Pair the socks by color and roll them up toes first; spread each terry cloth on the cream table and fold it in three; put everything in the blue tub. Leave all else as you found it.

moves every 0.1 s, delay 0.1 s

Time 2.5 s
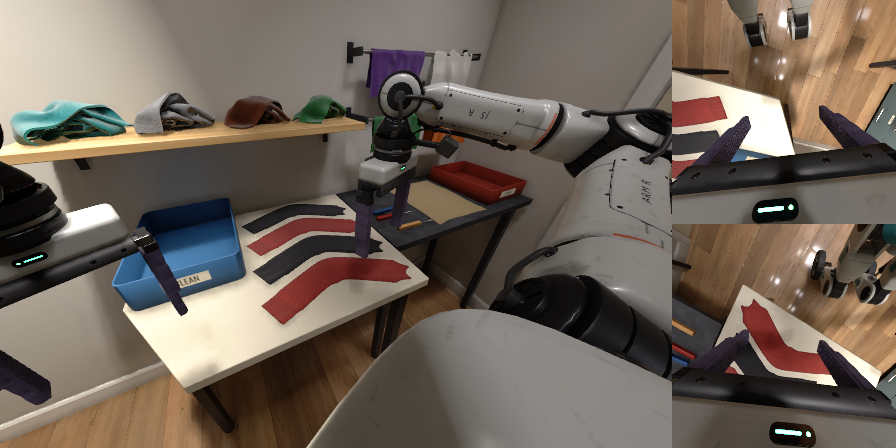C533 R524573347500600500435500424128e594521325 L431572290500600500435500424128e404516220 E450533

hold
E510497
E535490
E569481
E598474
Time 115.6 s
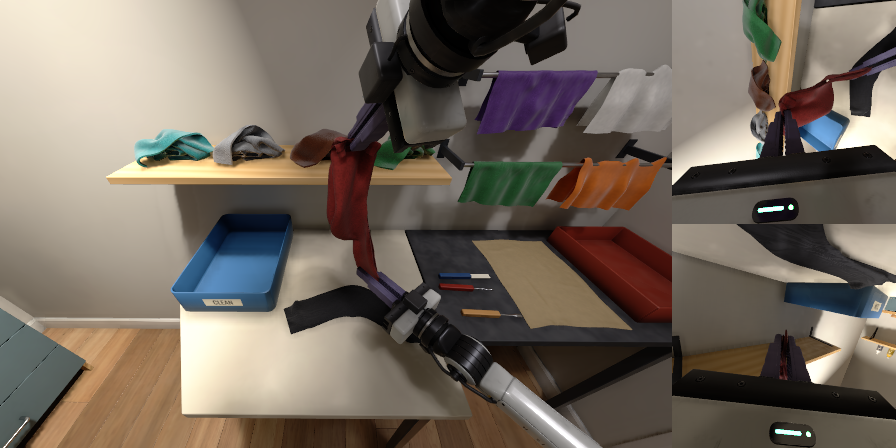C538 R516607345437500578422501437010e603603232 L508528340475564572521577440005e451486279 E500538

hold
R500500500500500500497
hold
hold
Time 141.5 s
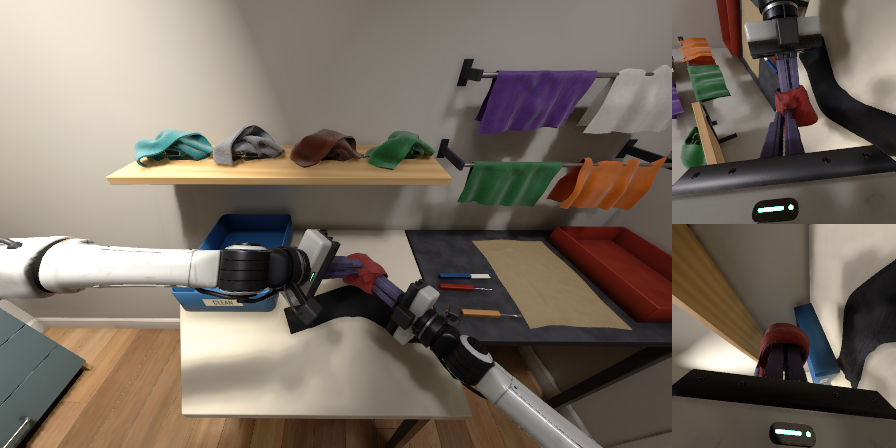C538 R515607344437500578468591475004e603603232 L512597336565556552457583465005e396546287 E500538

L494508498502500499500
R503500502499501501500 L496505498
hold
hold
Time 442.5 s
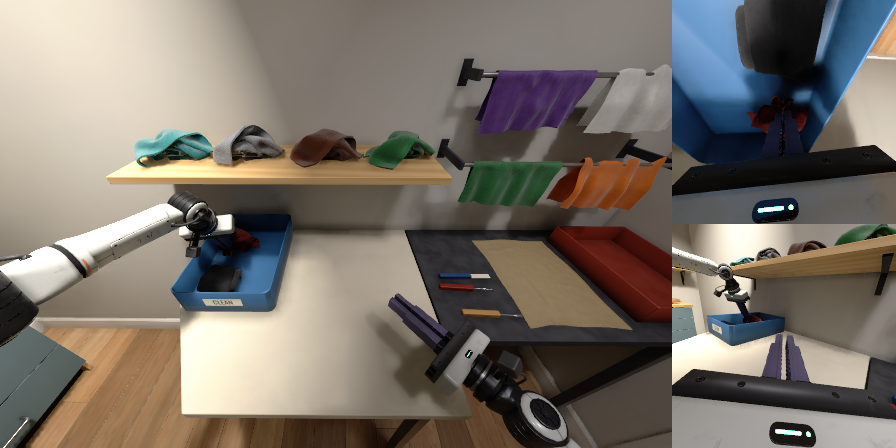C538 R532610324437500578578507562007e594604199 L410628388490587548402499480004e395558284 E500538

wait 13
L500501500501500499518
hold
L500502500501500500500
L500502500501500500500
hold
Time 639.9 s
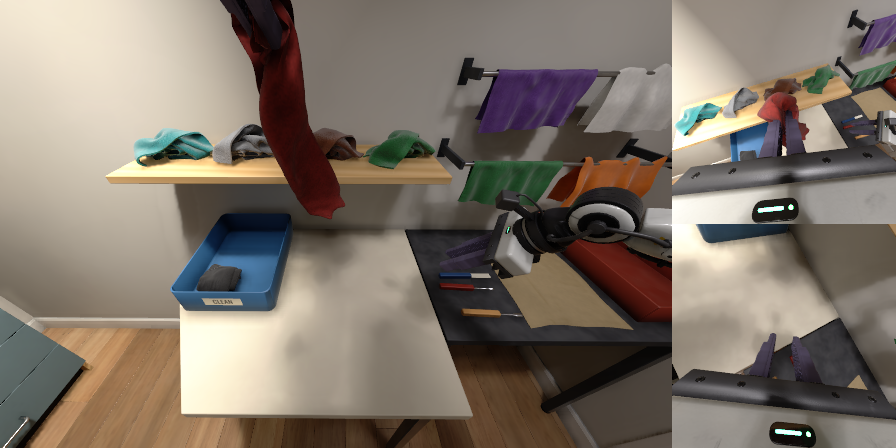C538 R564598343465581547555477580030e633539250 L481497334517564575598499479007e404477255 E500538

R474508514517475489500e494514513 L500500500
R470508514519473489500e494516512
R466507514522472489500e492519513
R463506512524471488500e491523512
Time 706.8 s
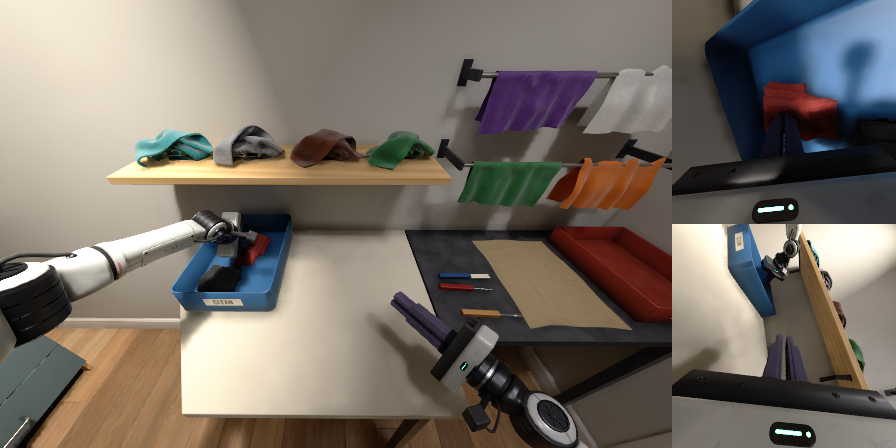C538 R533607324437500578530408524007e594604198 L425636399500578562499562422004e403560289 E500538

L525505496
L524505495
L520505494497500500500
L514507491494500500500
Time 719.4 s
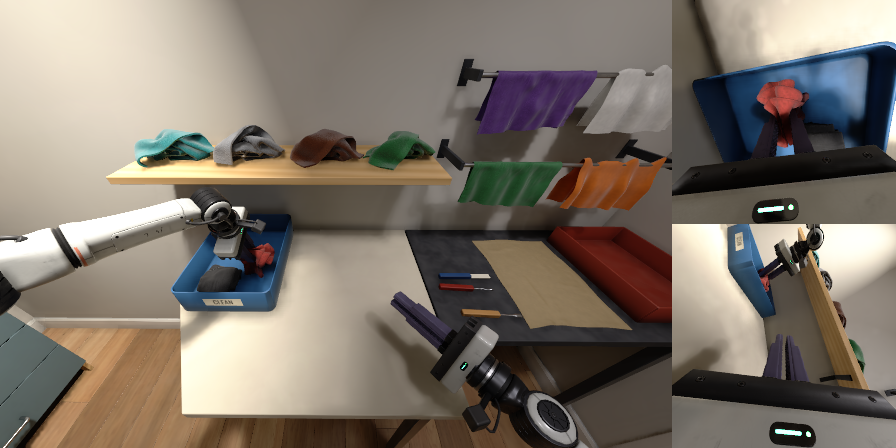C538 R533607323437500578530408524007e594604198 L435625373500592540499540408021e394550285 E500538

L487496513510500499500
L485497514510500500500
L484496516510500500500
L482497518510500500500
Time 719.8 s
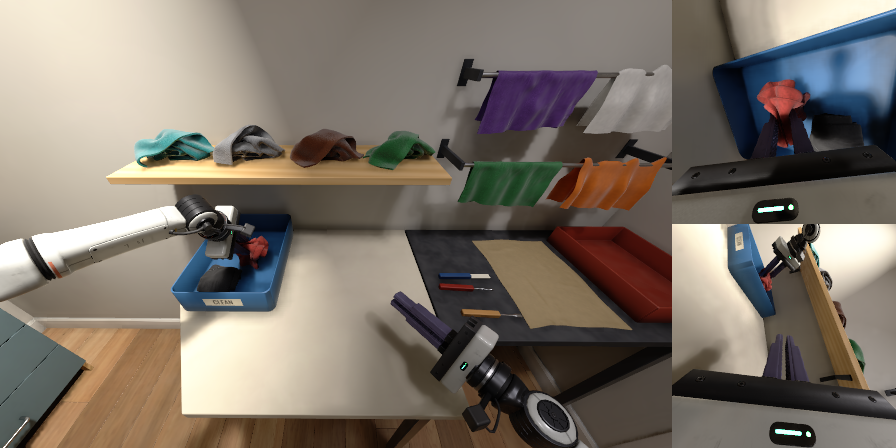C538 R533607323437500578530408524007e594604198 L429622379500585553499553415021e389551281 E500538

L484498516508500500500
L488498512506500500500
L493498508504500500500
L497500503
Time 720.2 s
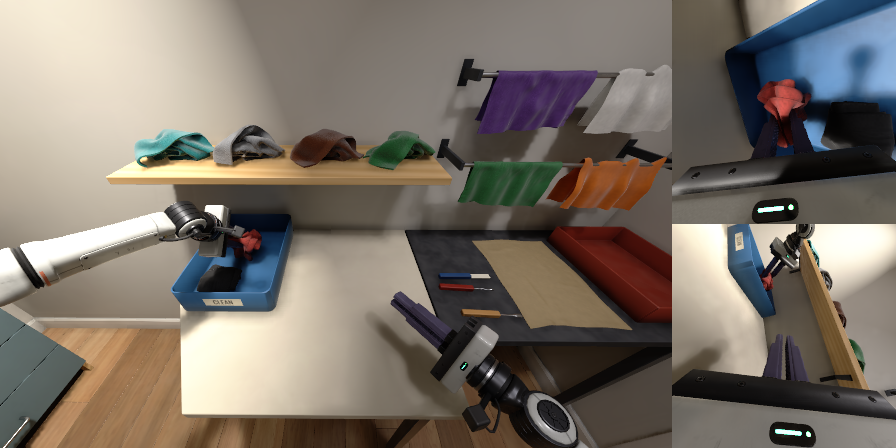C538 R533607323437500578530408524007e594604198 L423621386501578563499563422021e387552279 E500538

hold
hold
hold
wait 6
L496499505501500500500
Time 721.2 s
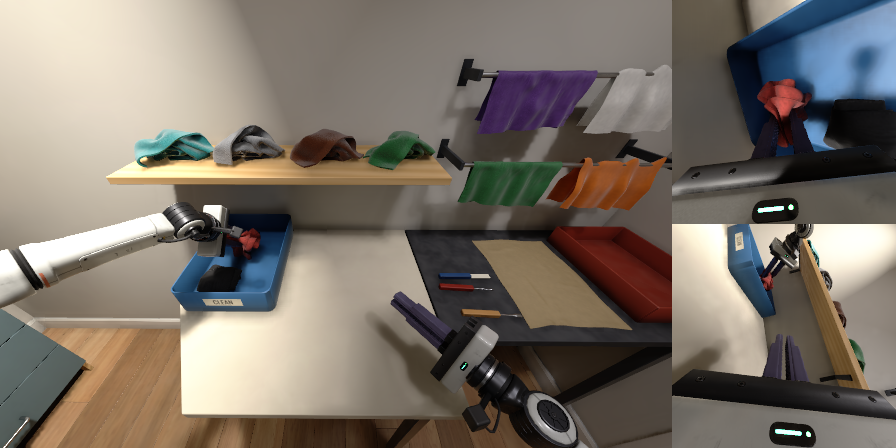C538 R533607323437500578530408524007e594604198 L422621386501577564499564423021e387553279 E500538

L492499510503500500500
L489500516504500500500
L487501521504500500500
L487501523504500500500
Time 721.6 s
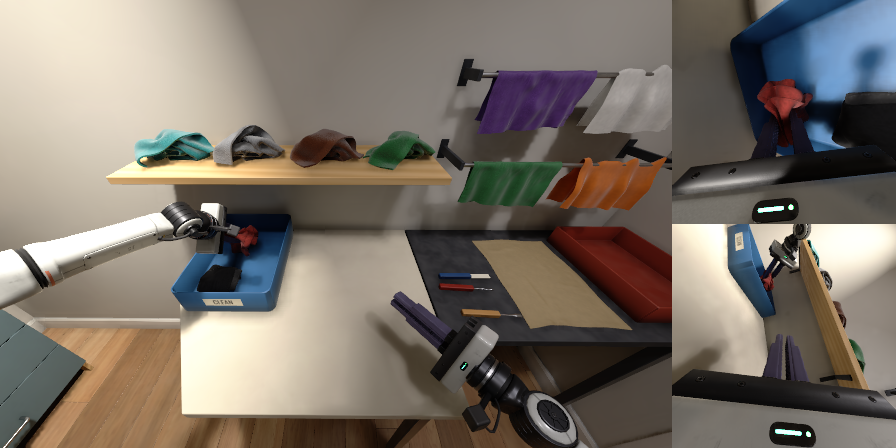C538 R533607323437500578530408524007e594604198 L418621392501575567499567425021e388553280 E500538

L488501523505500500500
L490501523505500500500
L492502523504500500500
L494504523
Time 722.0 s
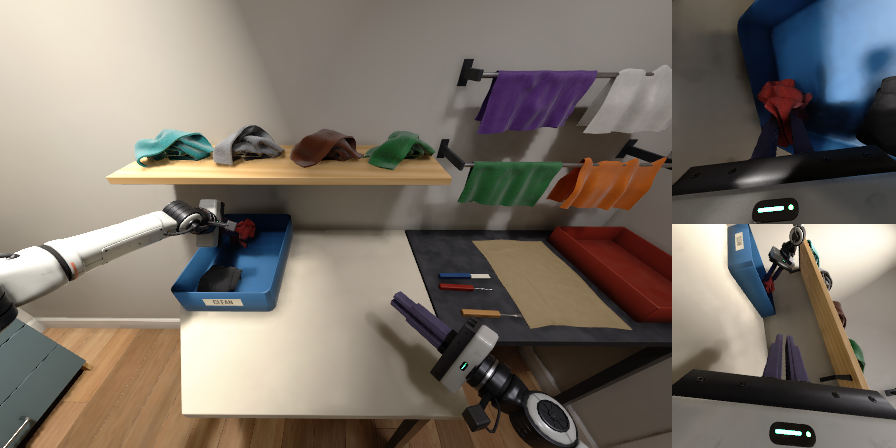C538 R533607323437500578530408524007e594604198 L413622402501570571499571430021e393556283 E500538

L495506523
L496506519
L498505513
L499503507
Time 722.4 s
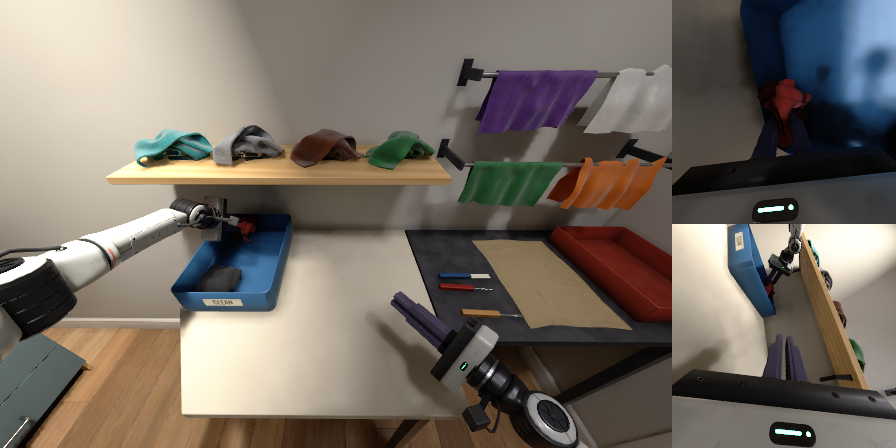C538 R533607323437500578530408524007e594604198 L411624411501570572499572430021e403558290 E500538

L499501502501499500500
hold
hold
hold
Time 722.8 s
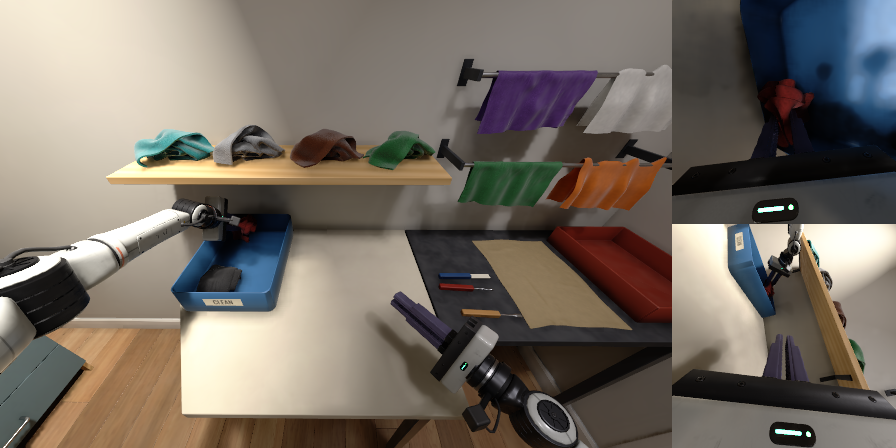C538 R533607323437500578530408524007e594604198 L411625412501569572499572431021e406559291 E500538

L500502500
L500505499
L501508498
L501509496
L500509495
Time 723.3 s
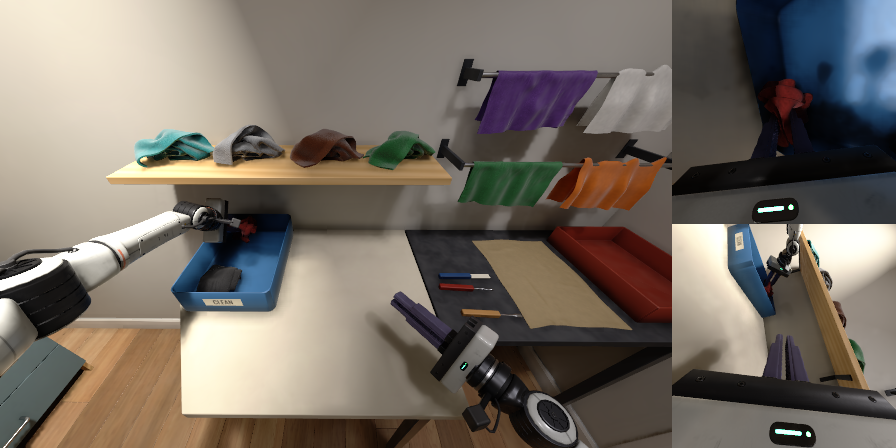C538 R533607323437500578530408524007e594604198 L411627411500569572499572431021e406560291 E500538

L499508494
L499507492
L500507491
L500506490
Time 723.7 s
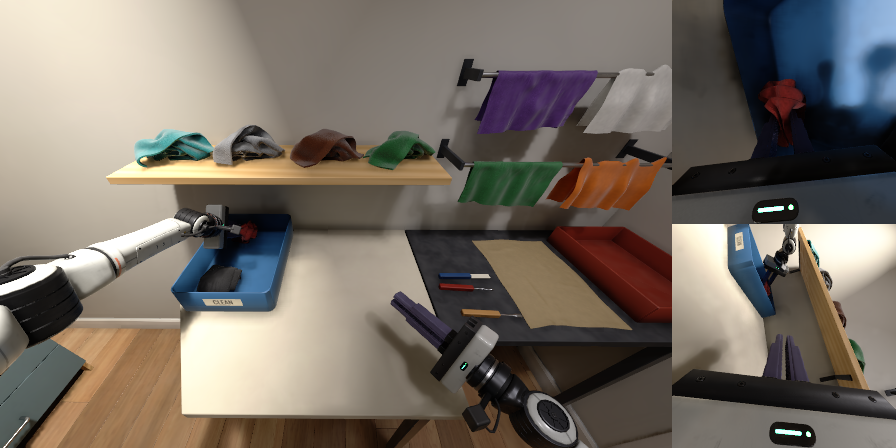C538 R533607323437500578530408524007e594604198 L411631409500569572499572431021e403561289 E500538

L500506490
L500506491500501500500
L500507491
L500507491
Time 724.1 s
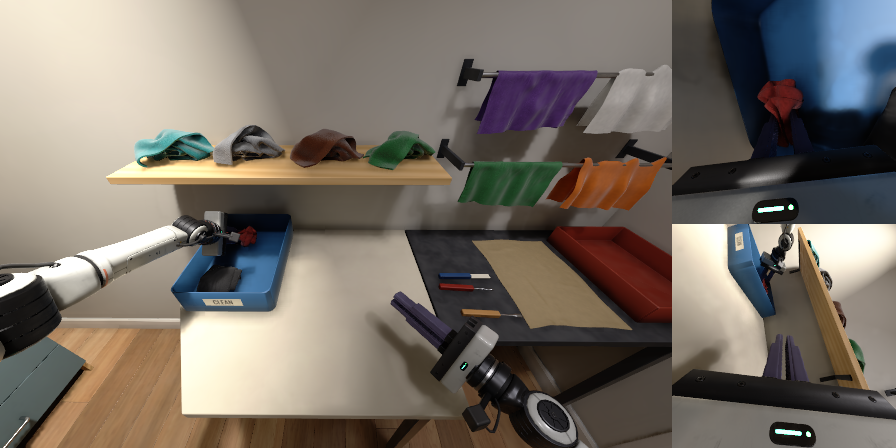C538 R533607323437500578530408524007e594604198 L411633404501569572499572431021e399562286 E500538

L500506491
L500505493
L499504495
L500503498
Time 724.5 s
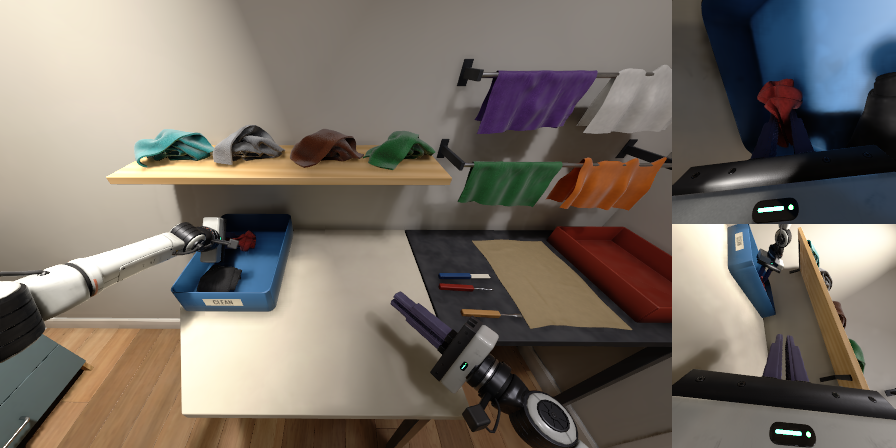C538 R533607323437500578530408524007e594604198 L411636401501569572499572431021e396563283 E500538

hold
hold
hold
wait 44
L500501500498500500500
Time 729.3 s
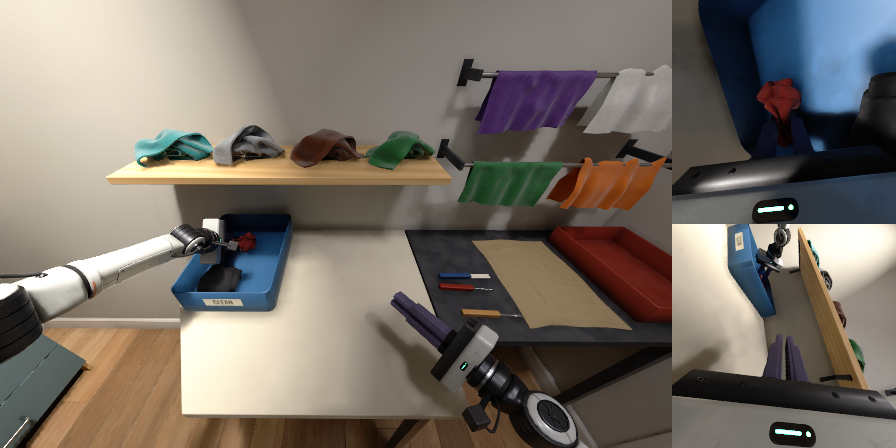C538 R533607323437500578530408524007e594604198 L411637400501569572499572431021e395563283 E500538

L500501499496499500500e504494506
L500502499494499500500
L500502499492500500500
L499502499491500500500
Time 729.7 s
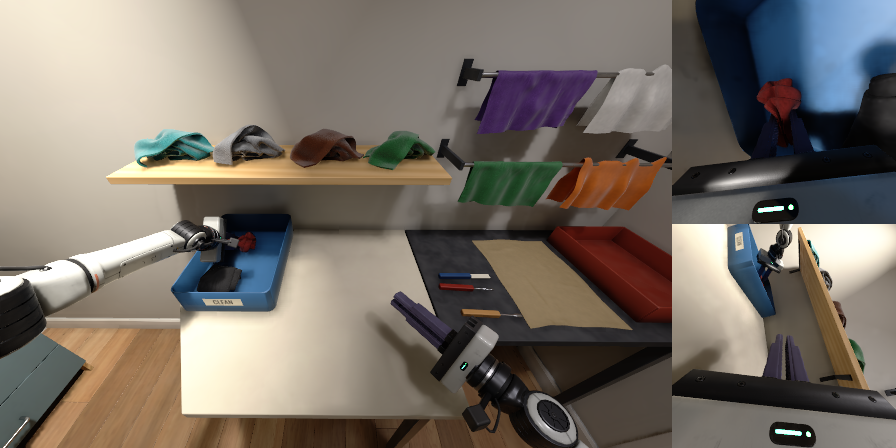C538 R533607323437500578530408524007e594604198 L411637400501573568499568427021e397561285 E500538

L500503499491500500500
L500503499493500500500
L500502498495500500500
hold
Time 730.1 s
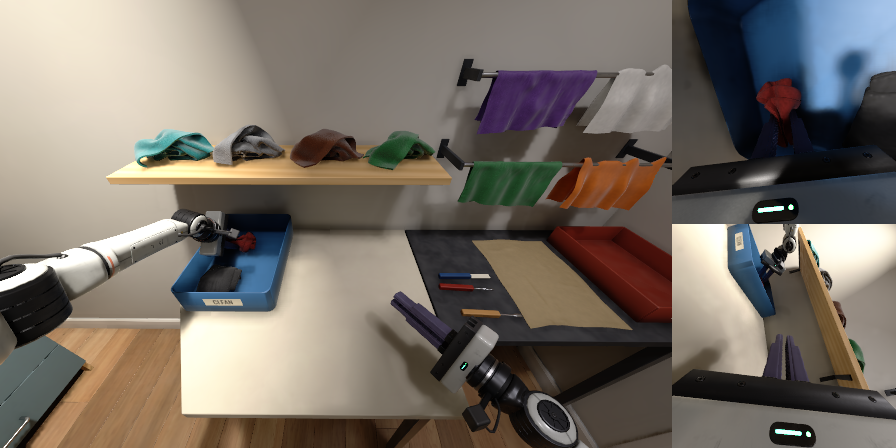C538 R533607323437500578530408524007e594604198 L411637400501580559499559420021e402560289 E500538

hold
hold
L500502501499500501521
L500501503
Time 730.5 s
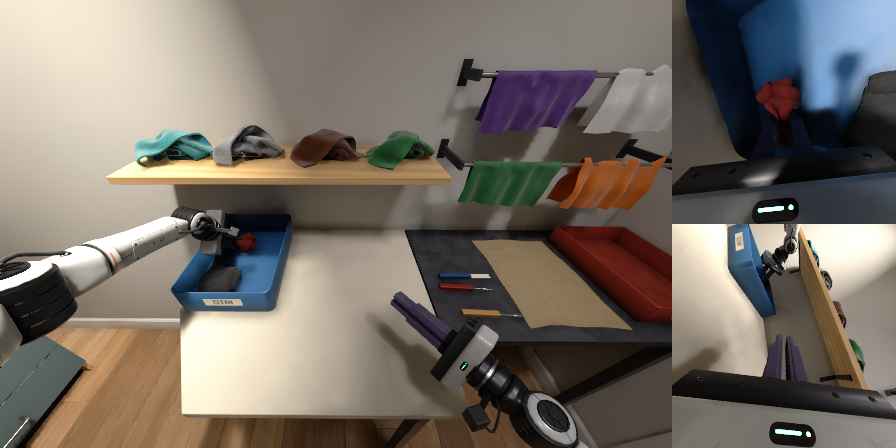C538 R533607323437500578530408524007e594604198 L411637400501581558499558419021e403560289 E500538

L500500504
L500500504499500500500
L499499503
hold
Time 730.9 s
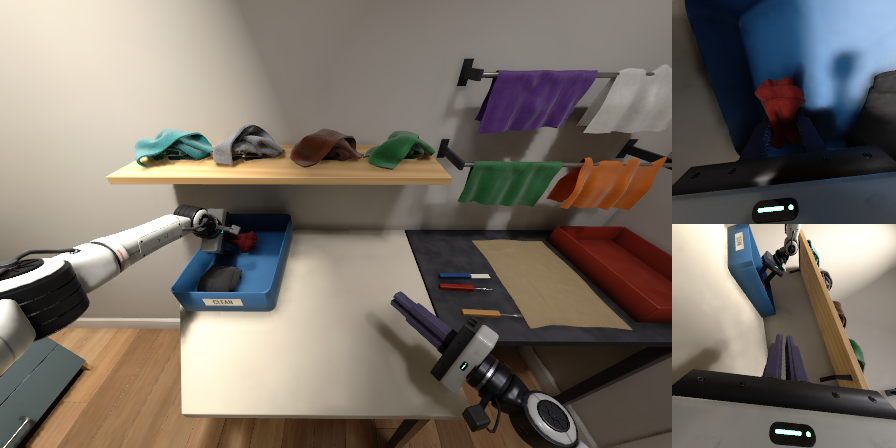C538 R533607323437500578530408524007e594604198 L411637401501582557499557418042e407560291 E500538

hold
hold
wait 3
L500497504500499500534
L500494507
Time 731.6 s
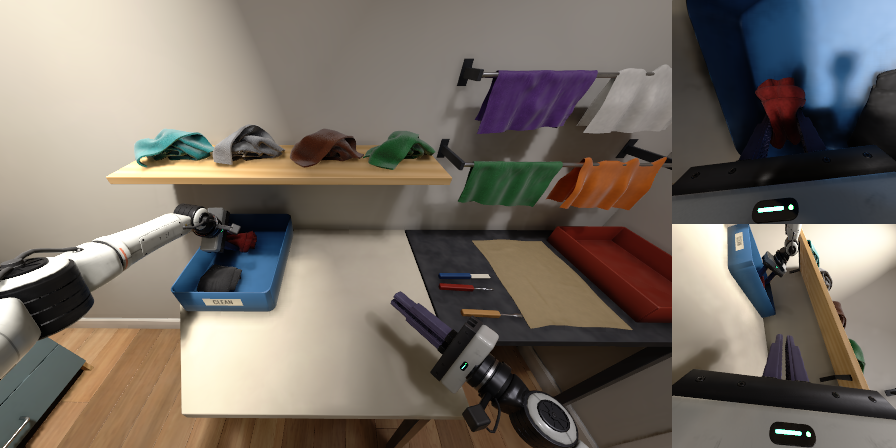C538 R533607323437500578530408524007e594604198 L411637401500582557499557418042e407560291 E500538

L501493509
L501493508501500500500
L500495505
hold
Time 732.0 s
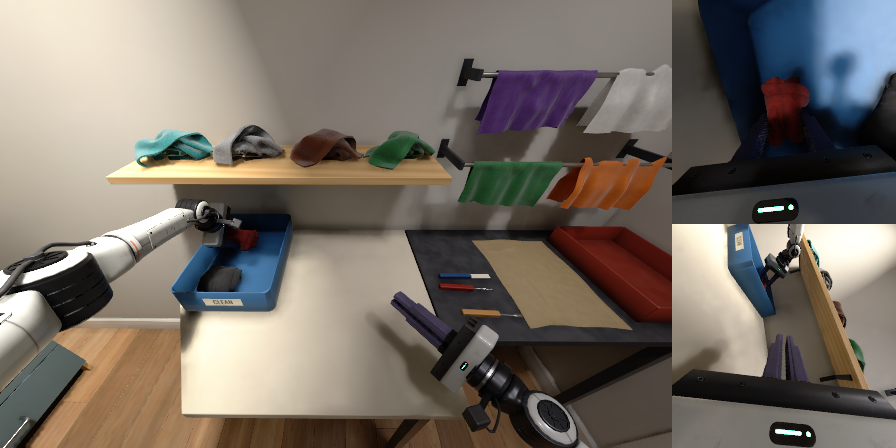C538 R533607323437500578530408524007e594604198 L411634405500582557500557418067e412559293 E500538

hold
hold
hold
hold
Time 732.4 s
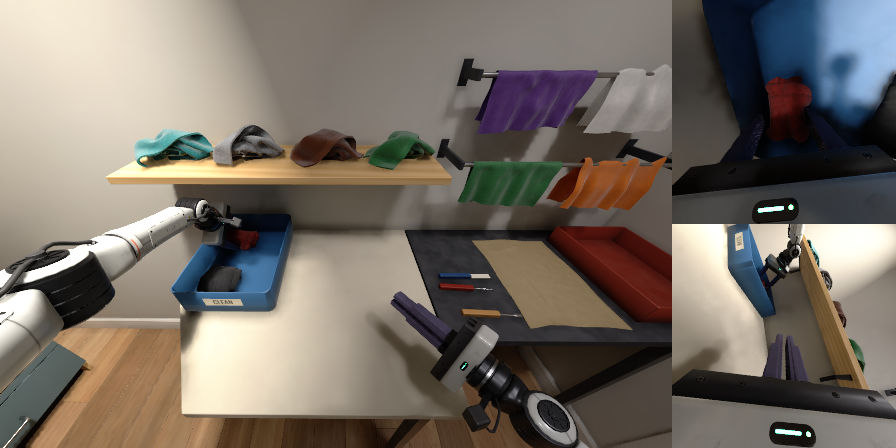C538 R533607323437500578530408524007e594604198 L411634405500582557500557418076e413559294 E500538

hold
hold
hold
L500499497
L500499493
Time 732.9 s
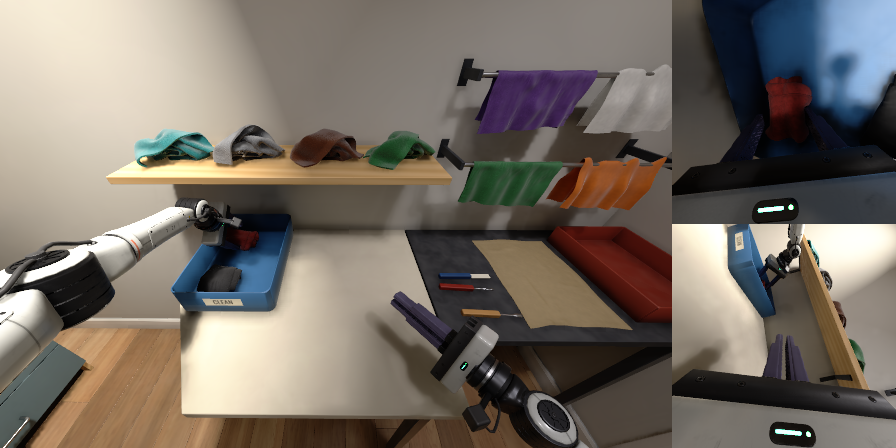C538 R533607323437500578530408524007e594604198 L411634405500582557500557418076e412559294 E500538

L500497491500501500500
L500495489
L500493488501500500500
L500491489502500500500
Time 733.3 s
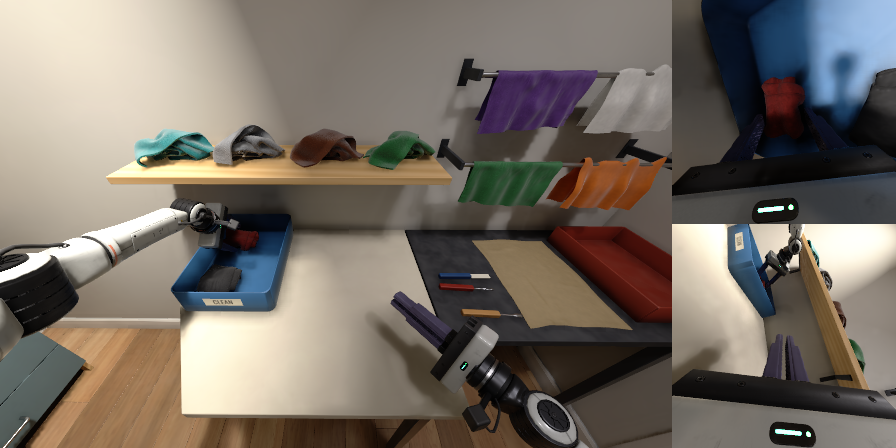C538 R533607323437500578530408524007e594604198 L411632401500582558499558418076e404557290 E500538

L500489490502500500500
L501488491502500499500
L501489490502501499500
L500490490502501500500
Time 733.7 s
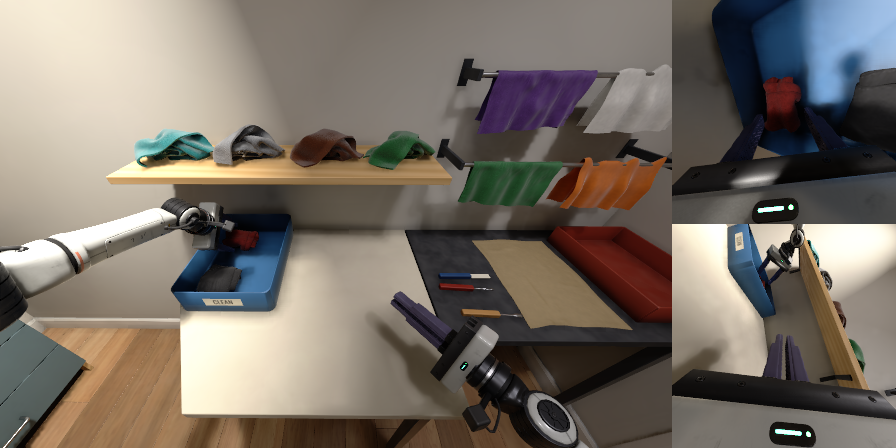C538 R533607323437500578530408524007e594604198 L411627396500580561499561420076e395554285 E500538

L500490490
L500491490501500500500
L500492489
L500492488
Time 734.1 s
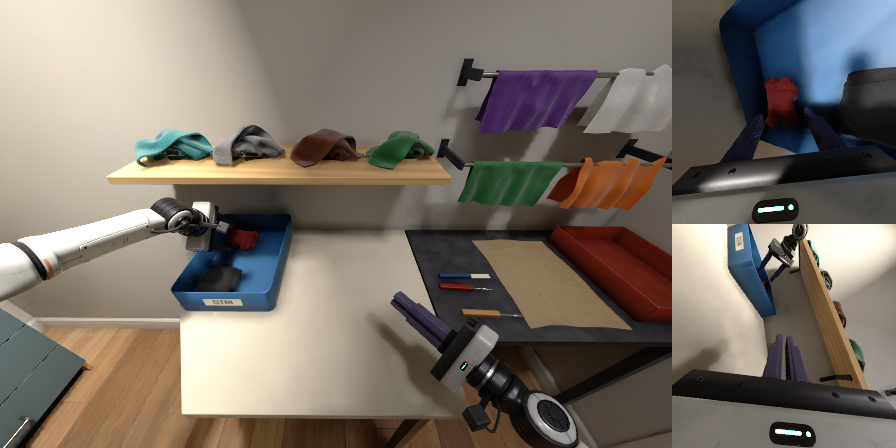C538 R533607323437500578530408524007e594604198 L411623392500578562499562422076e388552281 E500538

L501492488500500500500
L501493488501500500500
L501493488e490494490
L501493487e490492490
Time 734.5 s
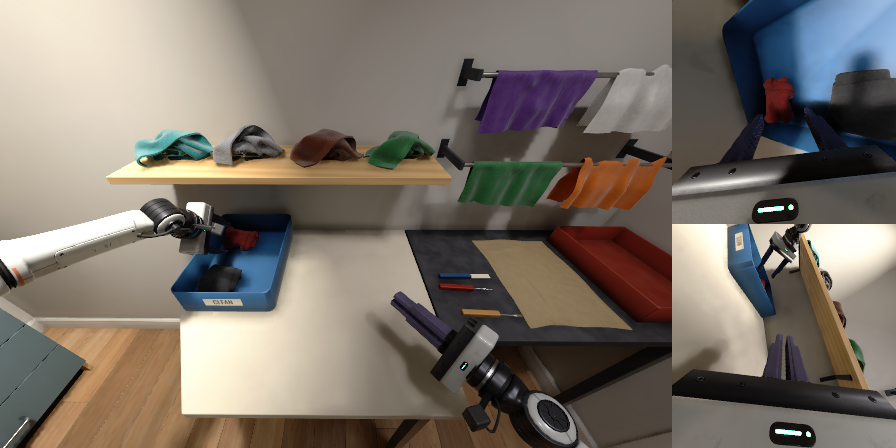C538 R533607323437500578530408524007e594604198 L411620386500577563499563423076e384550276 E500538

L501493487501500499500
L500495487
L501496490
L501497493500500500500
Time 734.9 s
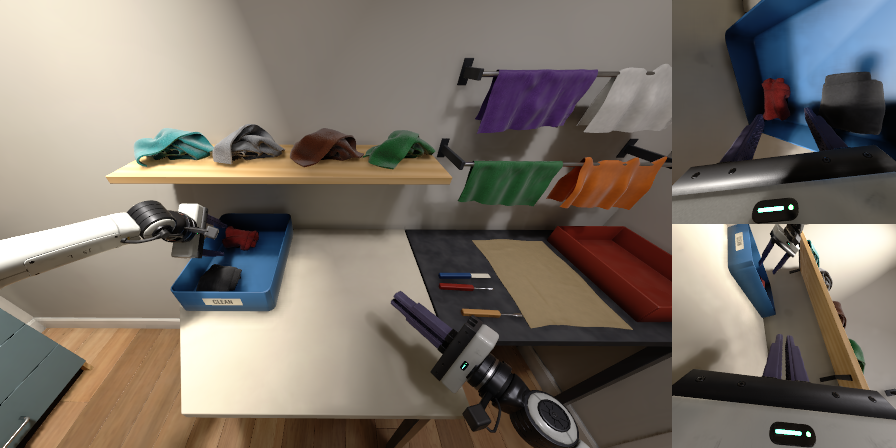C538 R533607323437500578530408524007e595604198 L411616380501577564499564423076e379547272 E500538

L500498496
hold
hold
hold
L504496490500499499494
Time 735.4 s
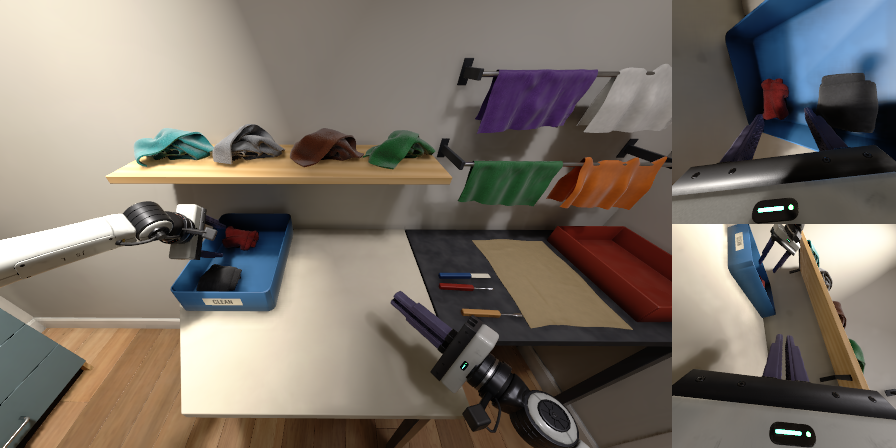C538 R533607323437500578530408524007e595604198 L412616379501577564499564423076e378547270 E500538

L507492479500497497500
L510487469500495495494
L514483463500493493500
L516481464500493493494
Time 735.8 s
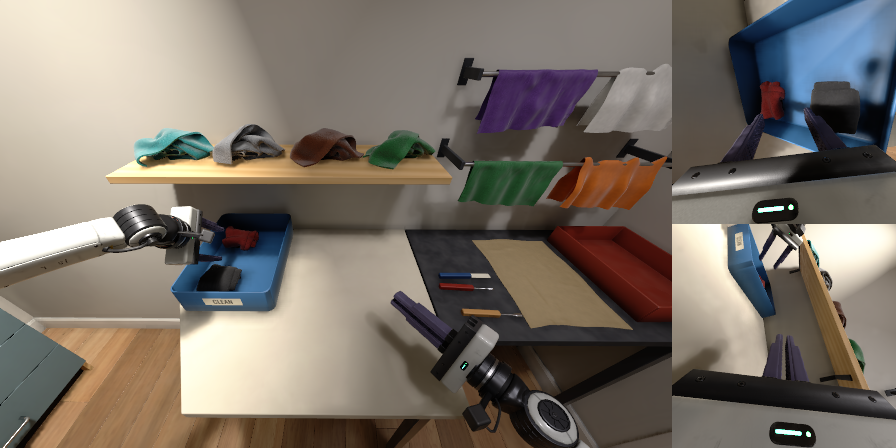C538 R533607323437500578530408524007e595604198 L414612371501576565505564424070e374546265 E500538

L516480469499493493500
L516479477499492492500
L517478483500490491500
L517477487500490490494
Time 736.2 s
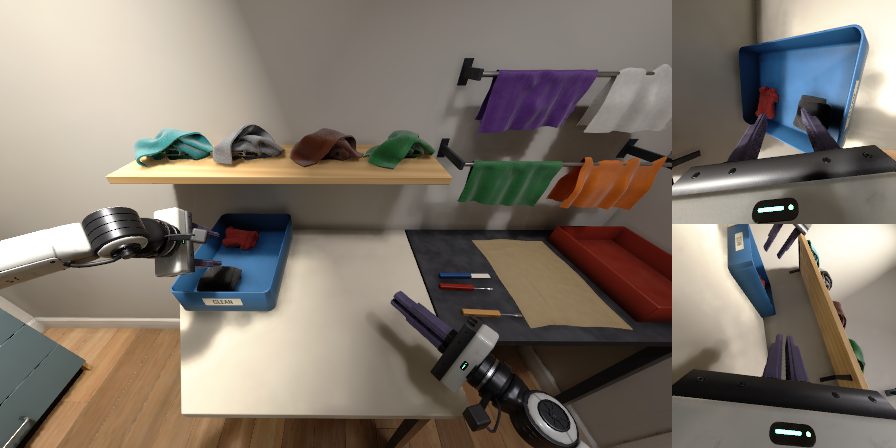C538 R533607323437500578530408524007e595604198 L421603357502576565521563425064e370544258 E500538

L517475490500490489500
L517474491499489489494e502491505
L518474492499489489500
L518473493500489489494
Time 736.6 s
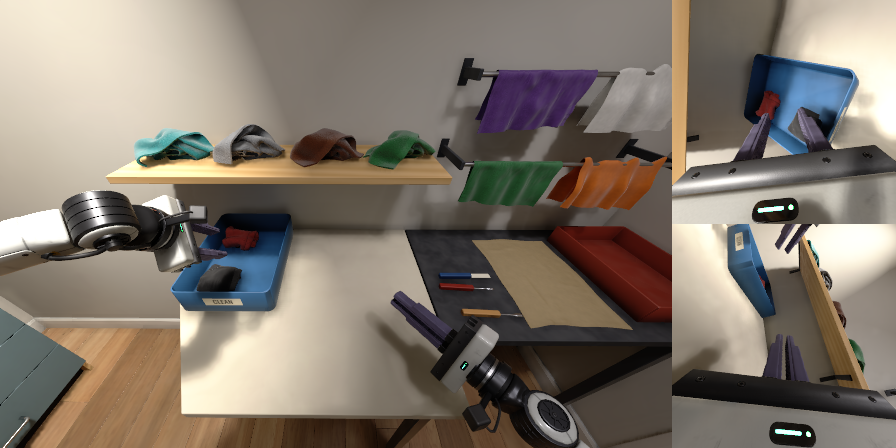C538 R533607323437500578530408524007e595604198 L429592352504576565543558431052e370541258 E500538

L518473494500489489500
L519472496500489489494
L519472498500489489500
L520472499500490489500
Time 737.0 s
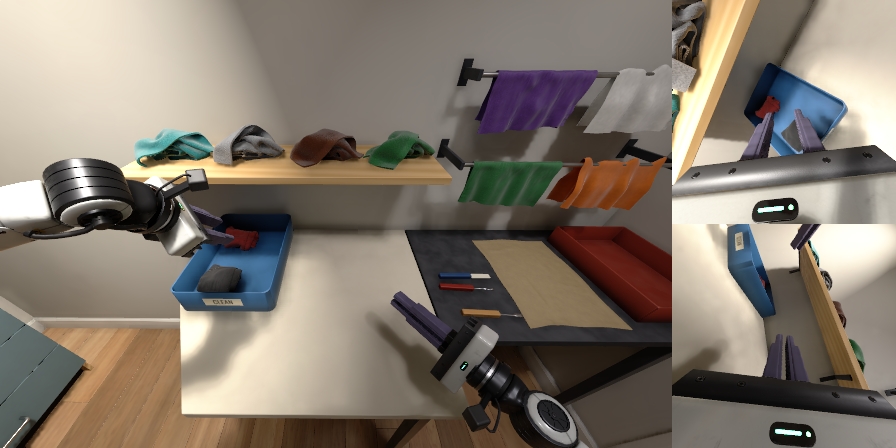C538 R533607323437500578530408524007e594604198 L437580349505575566564548440040e372539262 E500538

L521470501500490490500
L521469503500489490500
L522467504500489489500e515485519
L523466506500489489500
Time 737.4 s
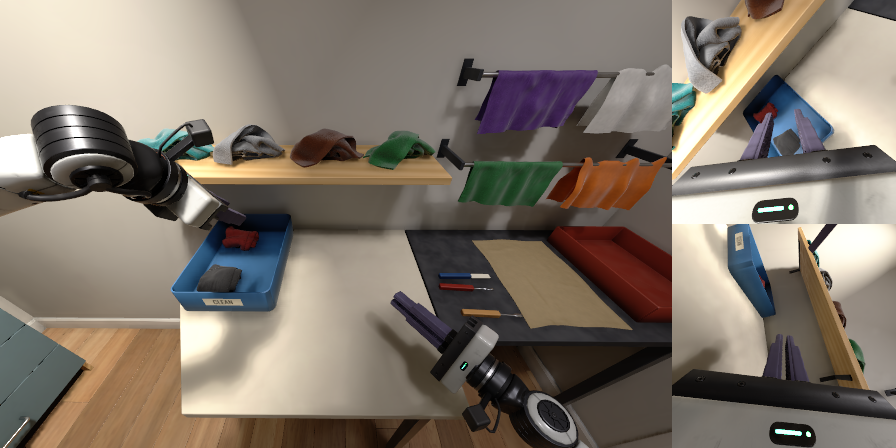C538 R533607323437500578530408524007e594604198 L446567349507574567580537452040e377535270 E500538

L523467507500489489500
L524470509500489489500
L524473511501489490500
L524479512501490490500
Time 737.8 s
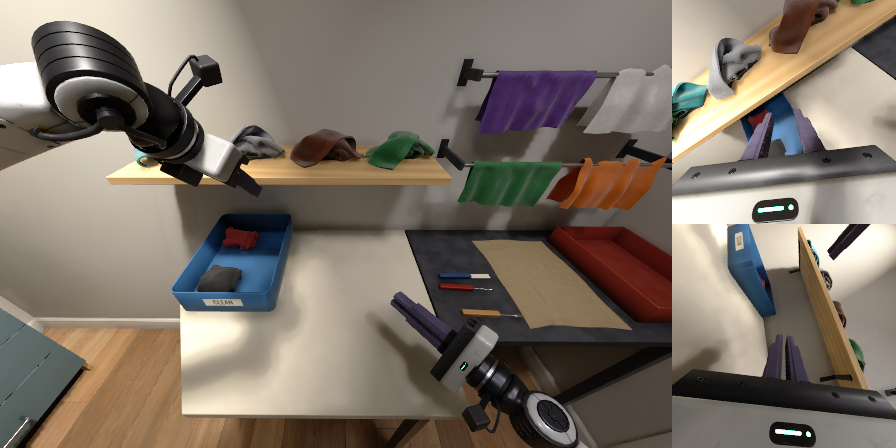C538 R533607323437500578530408524007e594604198 L456553352508573568592522466040e386529279 E500538

L524486514501491490500
L524491520500492492500
L524493526500494494500
L525495533501495495500
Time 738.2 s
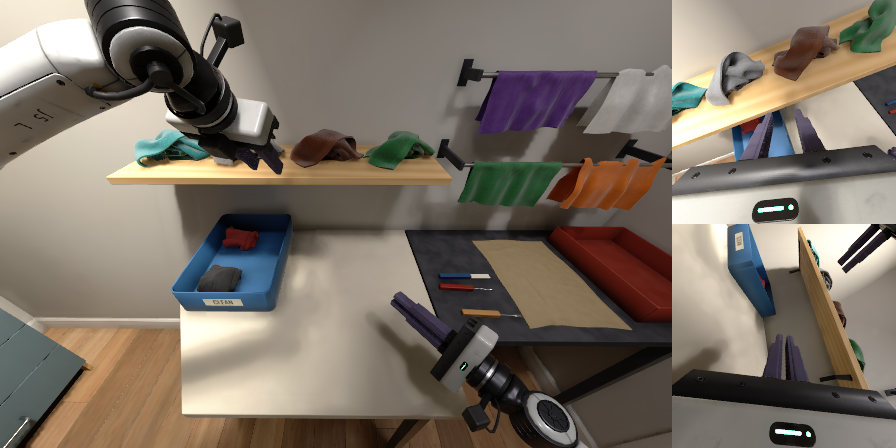C538 R533607323437500578530408524007e594604198 L467546359508572569598508480040e397525287 E500538

L523497538501495496500
L519499533501496497500
L514499525501498497500
L506499513
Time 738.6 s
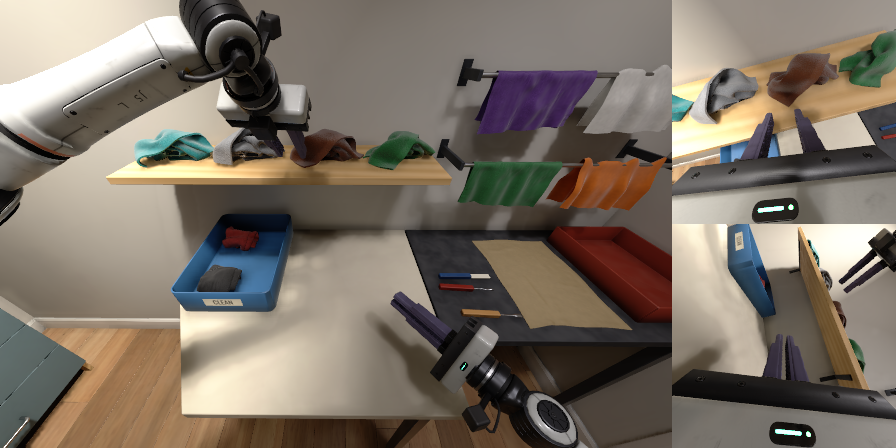C538 R533607323437500578530408524007e594604198 L477544374507571570599502488040e410524294 E500538

L501500504
hold
L500500500
L500500501500500500503
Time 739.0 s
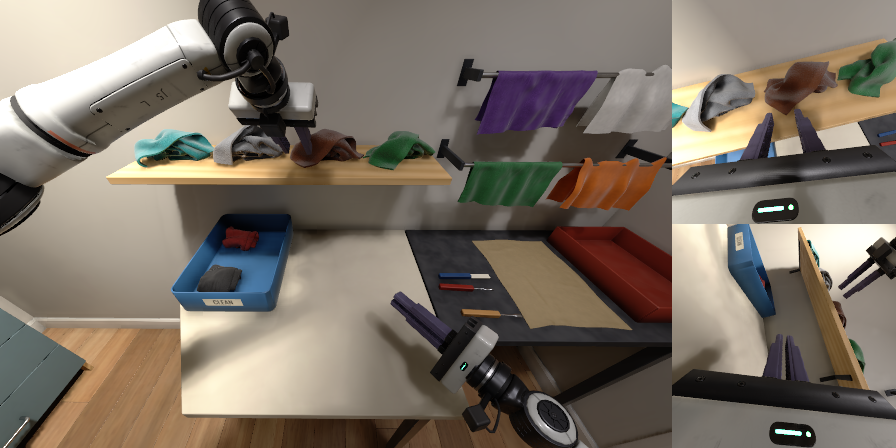C538 R533607323437500578530408524007e594604198 L479544377508571570599500488040e413524295 E500538

L501500507
L502501513
L502504520
L502507524
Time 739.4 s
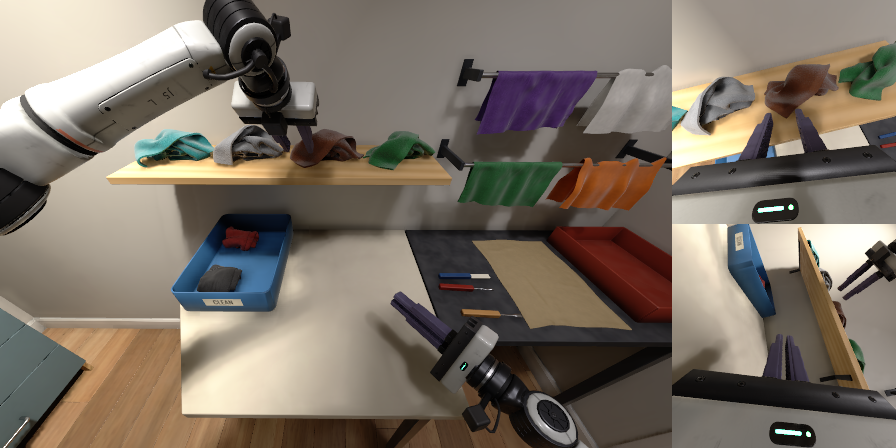C538 R533607323437500578530408524007e594604198 L479544380508571570599500488043e415524296 E500538

L502509523
L502511520501500499500
L502515516
L501518513
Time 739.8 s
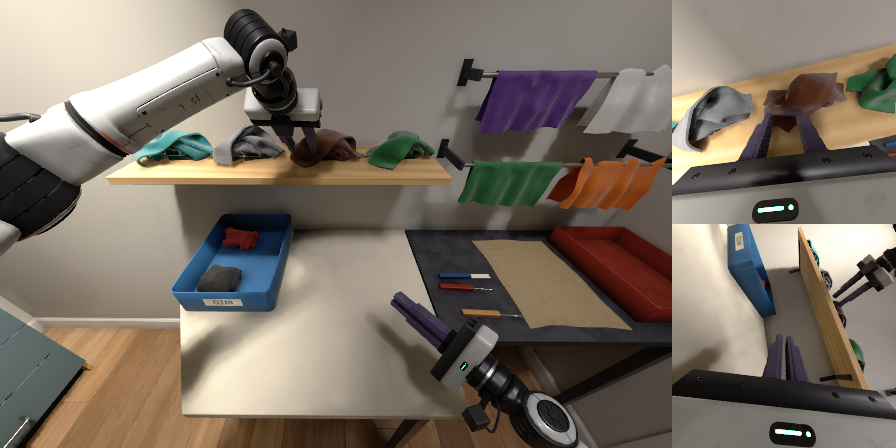C538 R533607323437500578530408524007e594604198 L480548390508571570599500488043e420526298 E500538

L500516509
L500514505500500500497
L500508502
L500503501
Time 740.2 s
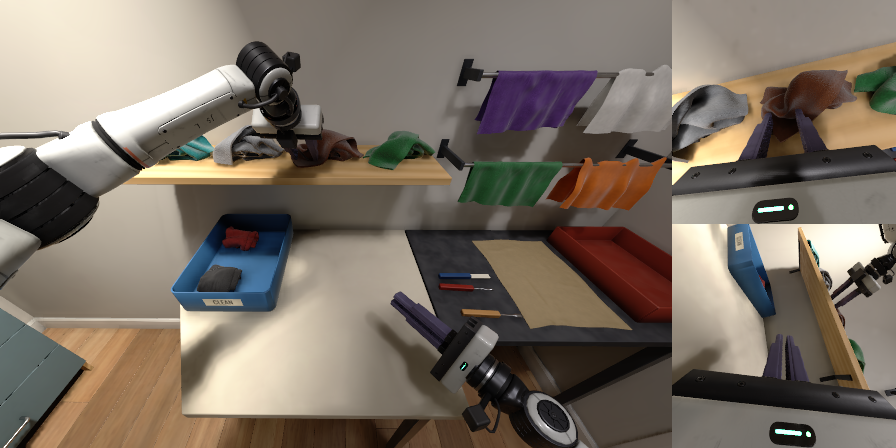C538 R533607323437500578530408524007e594604198 L481555394509571570599500488043e421529299 E500538

L500501500500500500509
hold
hold
hold
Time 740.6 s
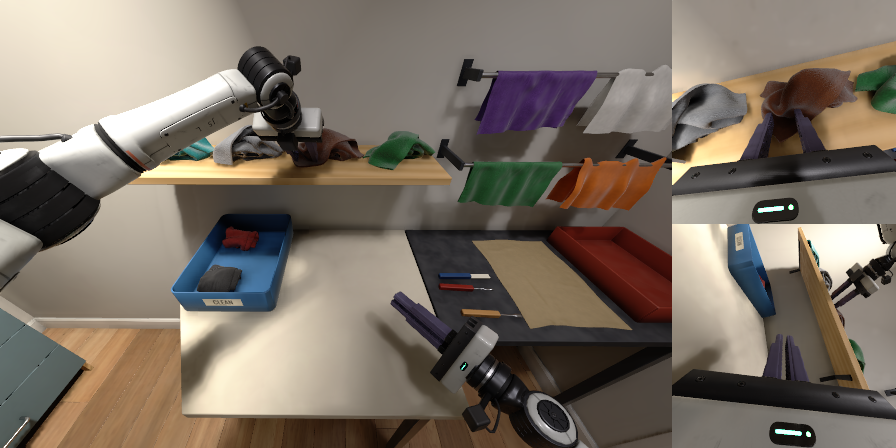C538 R533607323437500578530408524007e594604198 L481555394509570570599500488040e421530299 E500538

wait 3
L500502501
L500504501
L500505500
L500507500
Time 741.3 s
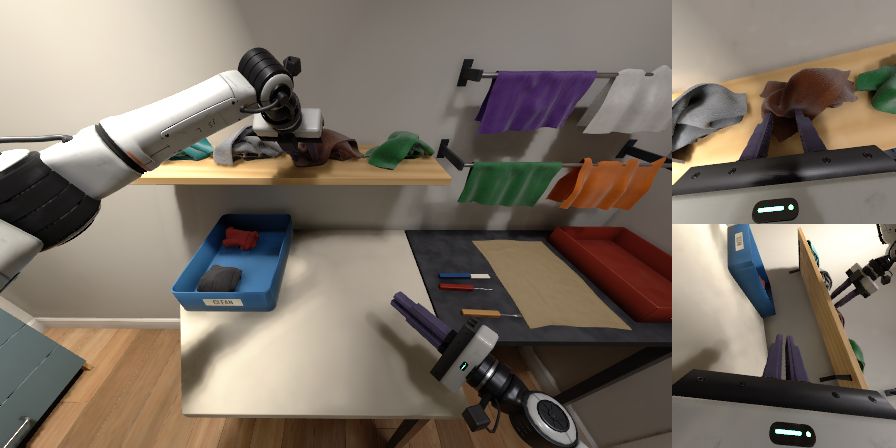C538 R533607324437500578530408524007e594604199 L481556395509570571599499488042e421530299 E500538

hold
hold
L500507501
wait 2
L500507500499500500497
hold
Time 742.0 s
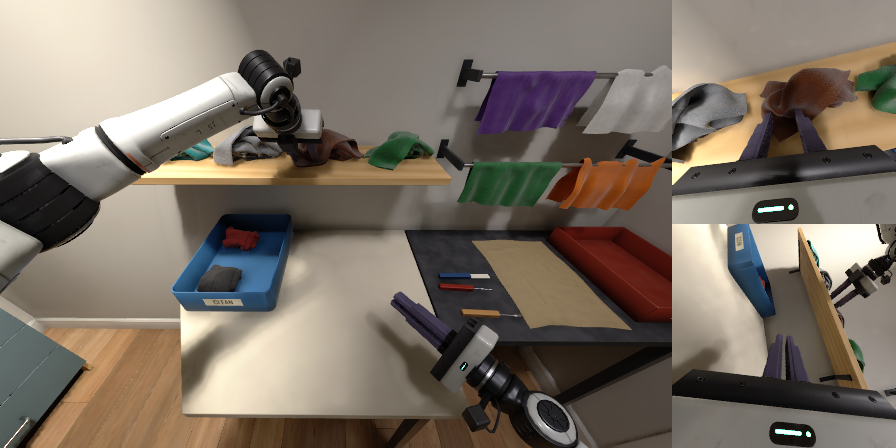C538 R533607324437500578530408524007e594604199 L481556395509570571599500488042e421530299 E500538

hold
L500508501498500501508
L500508501498500501497
hold
